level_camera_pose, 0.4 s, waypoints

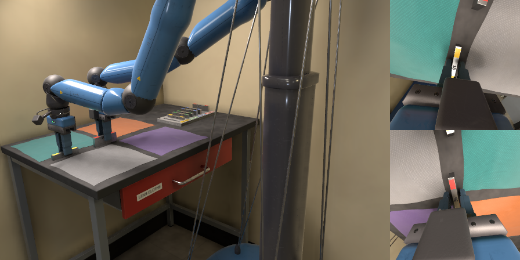R -354 378 1193, 0 100 0, -78 0 62, 26. L -461 388 1075, 0 100 0, 80 0 -59, 19. Base. Camera 1210, -1 29 96, 100 3 0
R412595548500600500422500562026 L385597519500600500580500441019 B500500500

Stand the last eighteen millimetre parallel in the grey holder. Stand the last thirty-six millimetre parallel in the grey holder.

R412595548500600500422500562000 L385597519500600500580500441000
